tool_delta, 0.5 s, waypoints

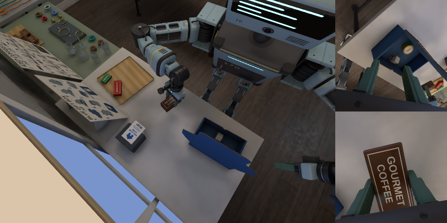R 12 793 407, -16 98 -11, -64 -1 77, 56. L 438 653 53, -37 90 23, -93 -37 -7, 40. Base. Camera 915, -1 92 40, 100 1 0

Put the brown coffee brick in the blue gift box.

R478317487504501478496 L500500500500500500500 B500500500
